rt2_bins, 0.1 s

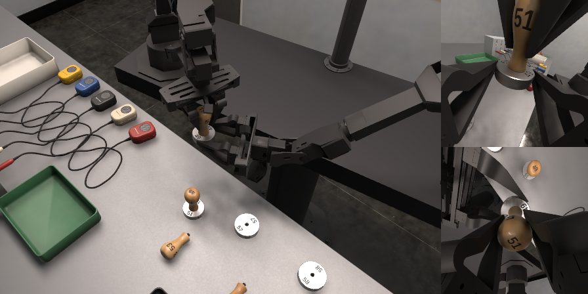R 374 -116 216, 0 2 -100, 88 -47 0, 27. L 373 -115 176, 34 -94 1, -94 -34 0, 49. Camera 796 194 756, -54 -35 -76, -53 85 -1

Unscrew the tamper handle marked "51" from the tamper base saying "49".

0 128 128 128 128 128 157 189 129 128 128 128 128 128 106
